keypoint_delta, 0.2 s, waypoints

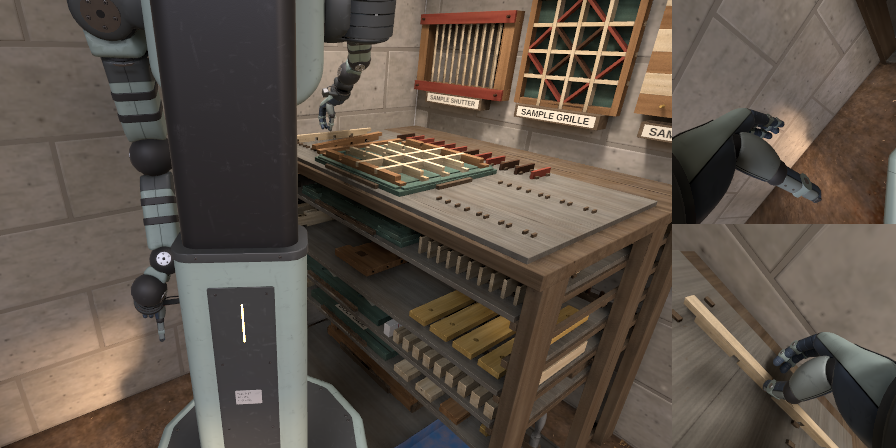R -22 265 1429, 0 100 0, -55 0 84, 20, tips 13 23 105, 20 56 106, 5 56 105, -8 33 55. L -426 660 859, -4 100 6, 50 7 -86, 81, tips 13 10 103, 18 -89 104, 3 -89 105, -11 -90 102. Base. Camera 1150, 1 40 92, 100 -3 0

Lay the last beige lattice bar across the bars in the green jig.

R502515500496500506503500496t499504500i500496500m500497501r500500500 L500500500500500500500500500 B500500500
